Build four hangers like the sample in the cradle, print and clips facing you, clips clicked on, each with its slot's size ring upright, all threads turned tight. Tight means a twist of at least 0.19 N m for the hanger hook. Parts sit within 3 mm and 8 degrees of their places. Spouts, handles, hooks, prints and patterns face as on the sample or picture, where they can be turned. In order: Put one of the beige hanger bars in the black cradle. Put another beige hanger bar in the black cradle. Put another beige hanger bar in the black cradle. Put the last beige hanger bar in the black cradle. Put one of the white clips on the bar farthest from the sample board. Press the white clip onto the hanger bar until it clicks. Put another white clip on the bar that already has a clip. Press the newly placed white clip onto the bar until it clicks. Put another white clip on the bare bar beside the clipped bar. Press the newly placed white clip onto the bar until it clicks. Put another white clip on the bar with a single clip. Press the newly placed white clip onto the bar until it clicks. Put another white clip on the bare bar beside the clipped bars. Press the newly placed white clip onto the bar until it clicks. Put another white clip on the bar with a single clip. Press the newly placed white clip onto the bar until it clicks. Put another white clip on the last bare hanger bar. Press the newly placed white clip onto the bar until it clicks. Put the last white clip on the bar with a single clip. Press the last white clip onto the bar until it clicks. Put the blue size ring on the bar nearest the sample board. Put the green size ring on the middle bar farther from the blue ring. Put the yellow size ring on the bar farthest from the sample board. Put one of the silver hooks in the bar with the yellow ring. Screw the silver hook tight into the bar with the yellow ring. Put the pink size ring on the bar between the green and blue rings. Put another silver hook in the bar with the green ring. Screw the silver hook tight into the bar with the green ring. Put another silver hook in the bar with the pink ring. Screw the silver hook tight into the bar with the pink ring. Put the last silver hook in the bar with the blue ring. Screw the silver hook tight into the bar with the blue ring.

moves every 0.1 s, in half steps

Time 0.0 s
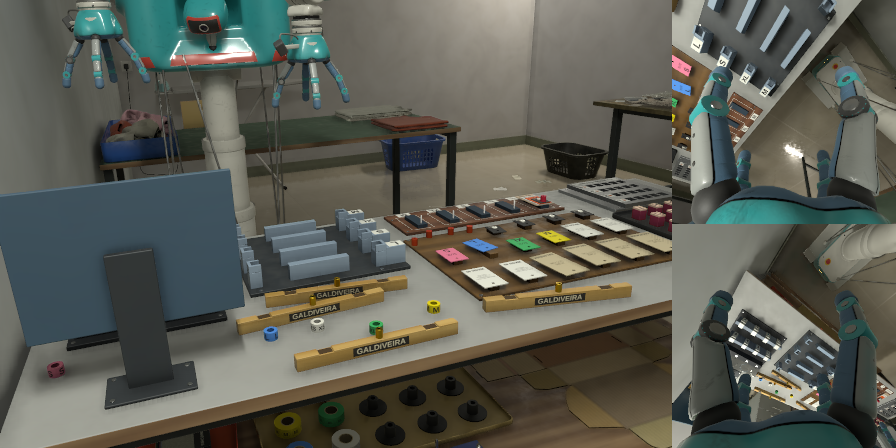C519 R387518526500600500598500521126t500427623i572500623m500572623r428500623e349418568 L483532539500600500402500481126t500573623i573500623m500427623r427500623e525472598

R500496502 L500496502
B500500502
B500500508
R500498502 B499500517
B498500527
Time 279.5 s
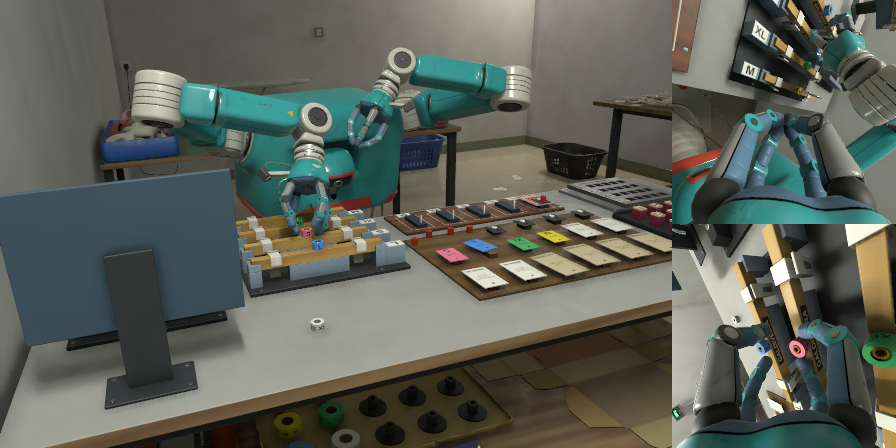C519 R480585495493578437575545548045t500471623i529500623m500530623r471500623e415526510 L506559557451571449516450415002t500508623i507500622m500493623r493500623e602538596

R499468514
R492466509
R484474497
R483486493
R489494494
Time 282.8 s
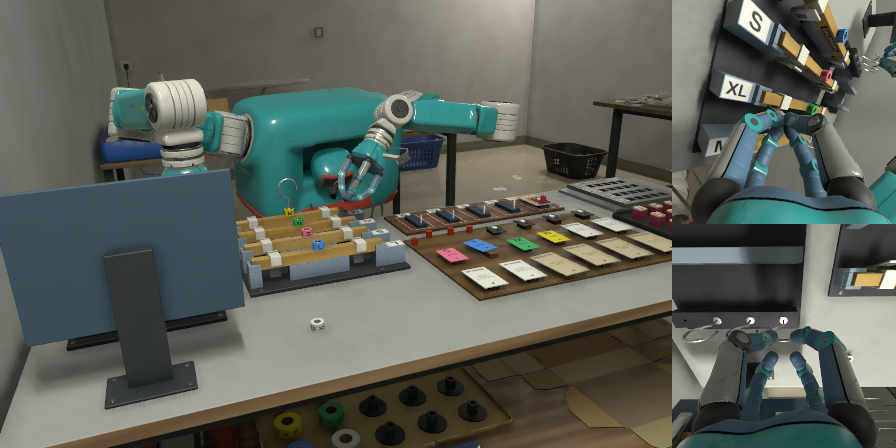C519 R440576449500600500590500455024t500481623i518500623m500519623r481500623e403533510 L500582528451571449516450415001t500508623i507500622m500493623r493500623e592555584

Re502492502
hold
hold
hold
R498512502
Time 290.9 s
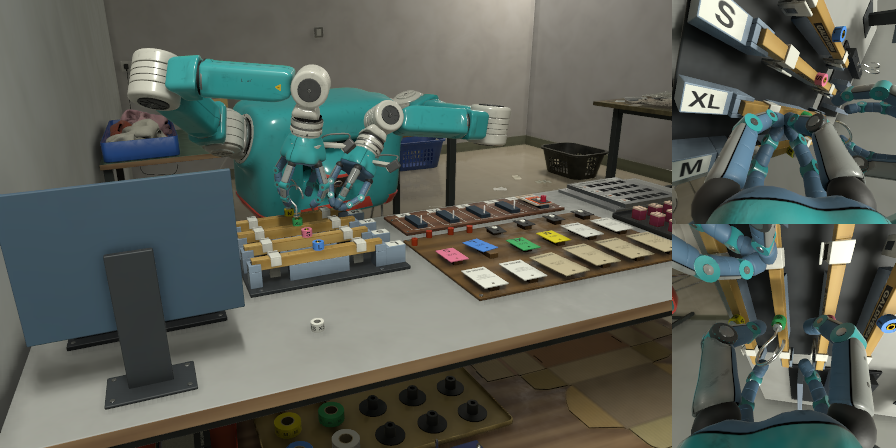C519 R476575510480597513448501415055t500466623i536500623m500534623r464500623e414518514 L493584521452571449516450415001t500508623i507500622m500493623r493500623e585556580

R508506487510518520500 L486510487
R505504493508514514500 L496506497
R502500498503508507500
hold
hold
hold
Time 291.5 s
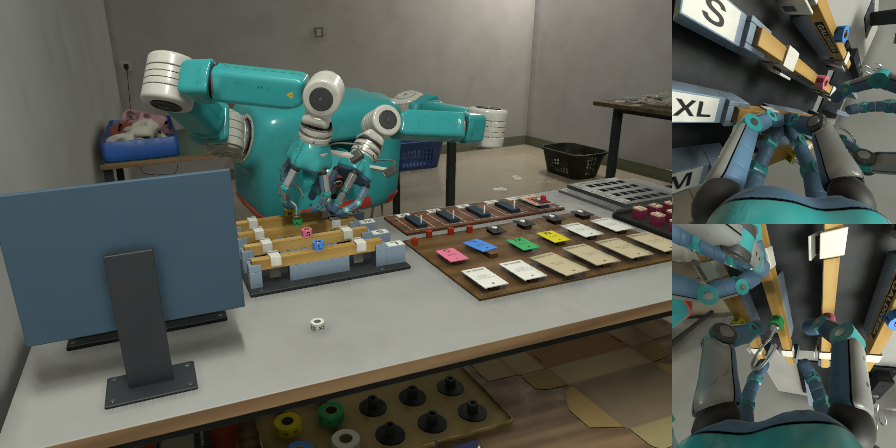C519 R477576508473594520441500419056t500466623i535500623m500534623r465500623e420519512 L492586520451571449516450415001t500508623i507500622m500493623r493500623e583557579

R500498510e499492504 L500508502
R502498521 L497518504
R513496527 L497524504498502500500
R523496527 L500524502i497500498e500510500
R536498515 L500524500i498500499
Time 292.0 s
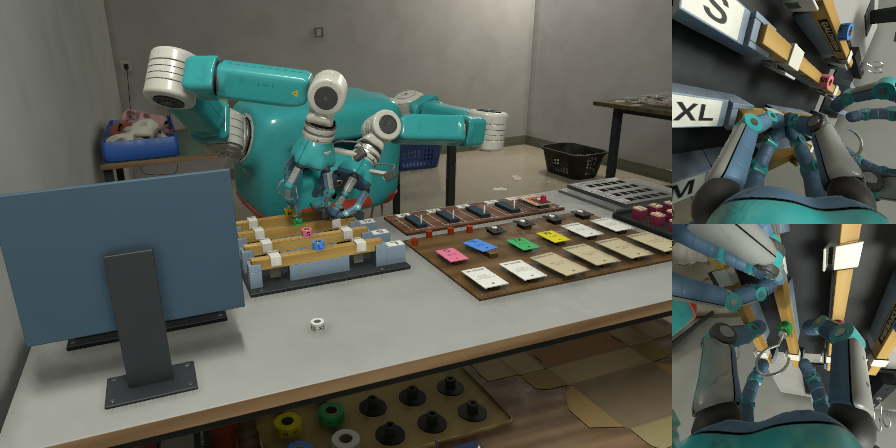C519 R479576512473594519441500419056t500466623i535500623m500534623r465500623e422517513 L492588520451570448516448416000t500508623i506500621m500494622r493500623e584559580

R541498500 L500524500m500502499
R538496483 Li499500500
R529496473
R513496464r506500499 Li499500500m500501500
R495496460r508500499
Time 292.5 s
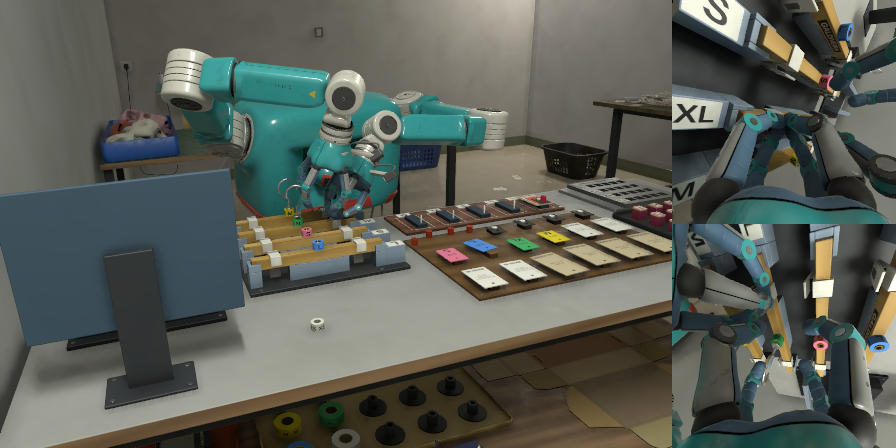C519 R487576509473594519441500419056t500466623i535500623m500534623r459500624e430519512 L492588520450569448516448416000t500507623i506500621m500494621r492500623e584559580

R480498466r509500499 Lm500500499r505500498
R466498473r509500499 Li499500500m500499500
R459498490r506500499
R458500508e460492505
R469500525r498500501
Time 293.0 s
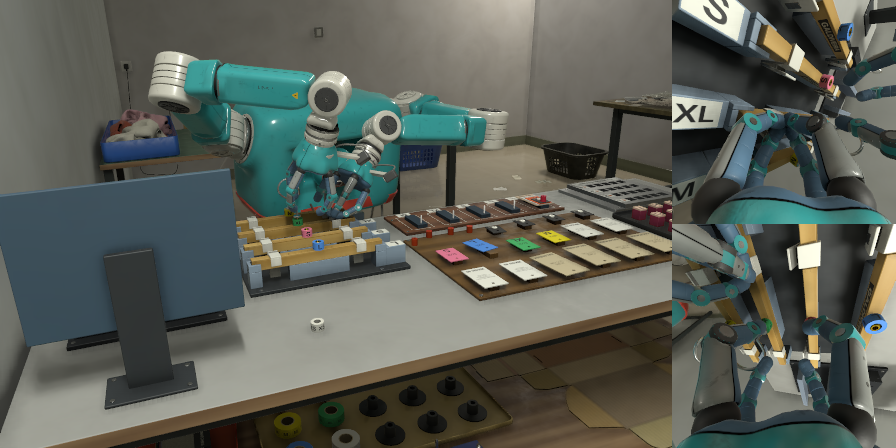C519 R479576505473594519441500419056t500466623i535500623m500534623r473500622e423519512 L492588520450569448516448416000t500507623i506500620m500494620r492500623e584559580

R481500535r495500501 Lt500497498
R499500538r493500501
R515500537r493500501
R531498528r494500501 Lt500497499i500500501
R539496518r495500501
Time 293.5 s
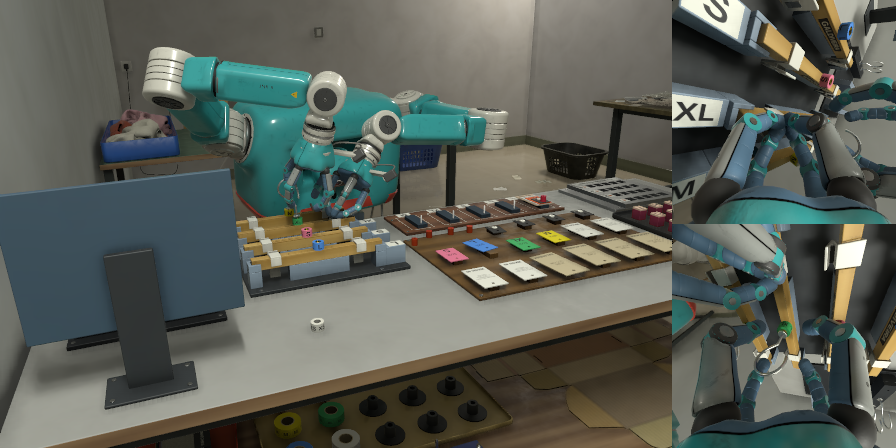C519 R479577513473594519441500419056t500466623i535500623m500534623r466500623e422518513 L492588520451570448516448416001t500508623i506500620m500494620r492500623e584559580

R541496500 Lr504500497
R540496483
R530496471
R513496462r504500499 L500522502504500499500
R495496460r507500499
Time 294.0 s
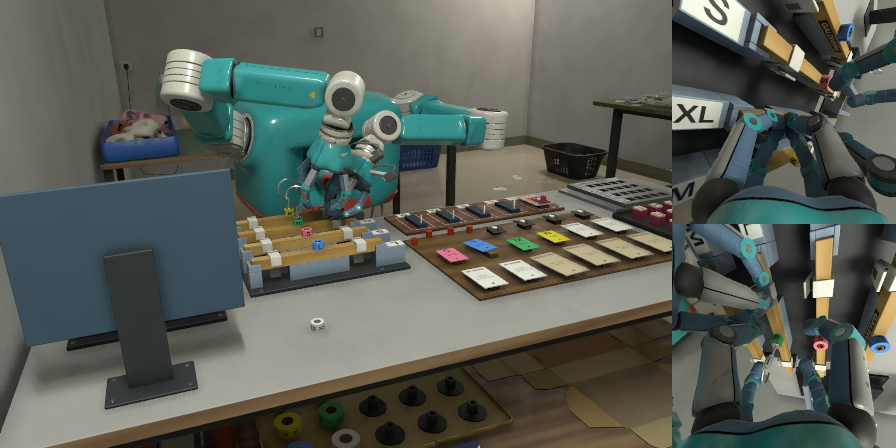C519 R486577509473594520441500419056t500466623i535500623m500534623r458500624e429519512 L492588520451570448516448416000t500508623i506500620m500494620r492500623e584559580

R480498464r509500498
R466498475r509500498e473498501
R459500488e465494504
R462500509r501500500
R467500524r498500501
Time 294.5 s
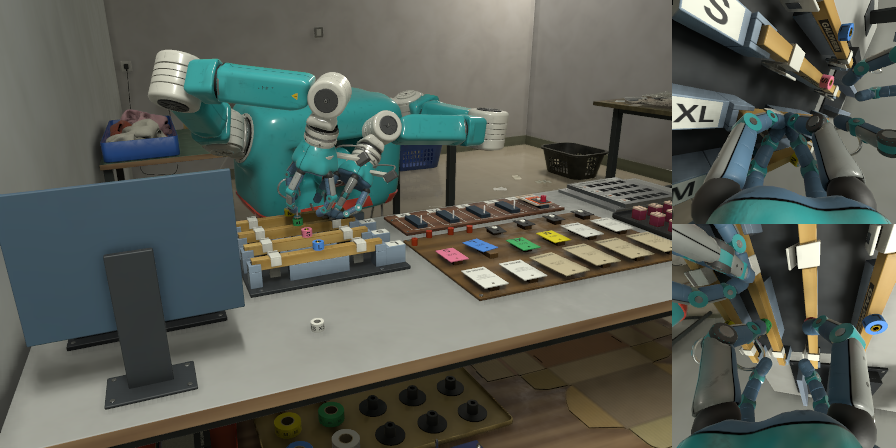C519 R479577505473594519441500419056t500466623i535500623m500534623r471500621e423519512 L492588520450570448516449416000t500508623i506500620m500494620r492500623e584559580

R481500535r496500502
R497500538r495500502
R518498536r494500502
R529498530r494500501
R538498513r495500501
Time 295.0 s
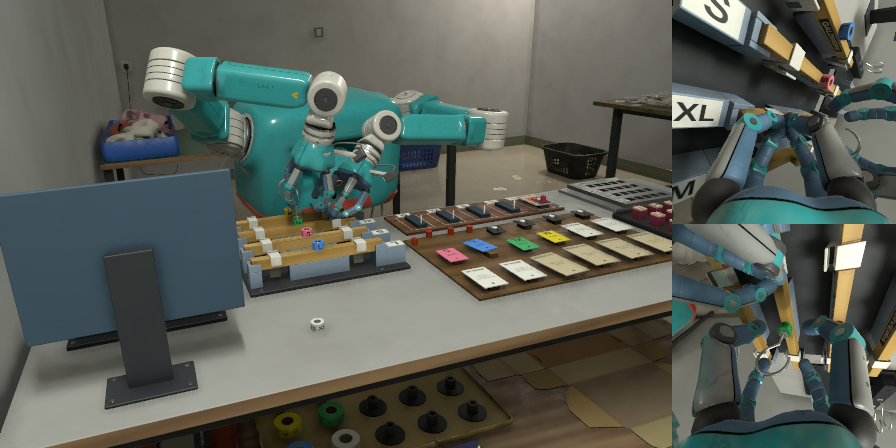C519 R479577513473594519441500419056t500466623i535500623m500534623r467500623e422518513 L492588520450570448516449416001t500508623i506500620m500494620r492500623e584559580

R541496500r496500500
R538496483
R530496471
R513498462r504500499
R498498459r507500499 Lt500498499
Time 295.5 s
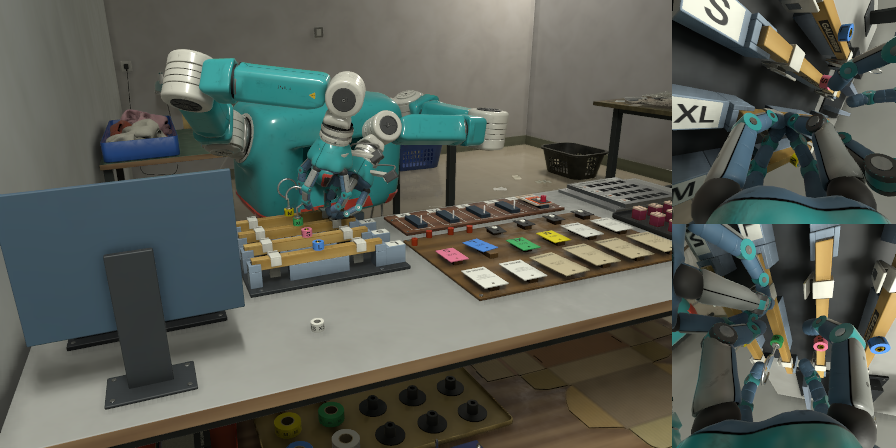C519 R487577509473594520441500419056t500466623i535500623m500534623r458500624e430519512 L492588520450570448516448416000t500508623i506500620m500494620r492500623e584559580

R486498467r508500499
R480494478t500505500i496500500m500496500r505500499 Lt500498498
R485470491t500513500i488500500m500488500r510500500e490484508
R494448501500492498500t500513500m500488500r511500500 L500520502
R497456507505458495500t500506500i489500500m500489500r512500500 L500506502
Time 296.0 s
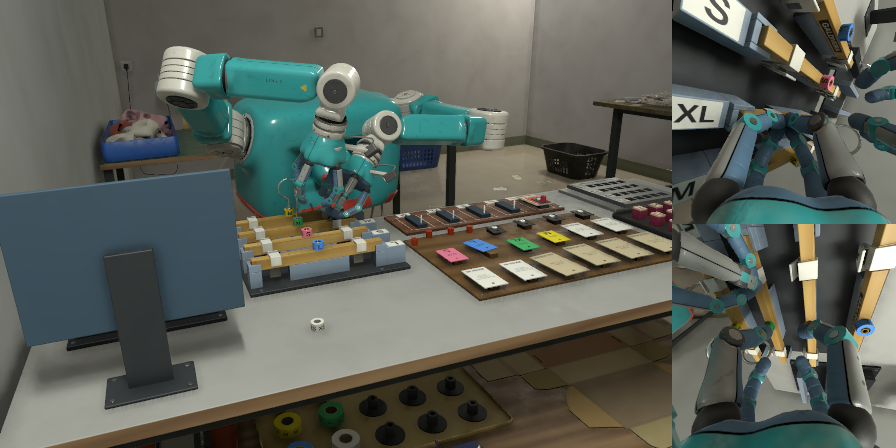C519 R484572505473595519442500418037t500476624i527500623m500526623r470500623e428517513 L492588520450570448516449416001t500508623i506500620m500494620r492500622e584559580

R492482509510420492500t500504500i495500500m500495500r507500500 L500492502
R490494512512400490500i496500500m500497500r505500500 L505474507
R489492516512398490500t500503499i497500499m500497499r503500499e484506497 L513462517
R487492516512398490500t500507497i491500496m500490496r509500496e480500500 L521468528
R487494514514400490500t500500499i499500500m500499500r502500500 L529484532t500497499m500502499
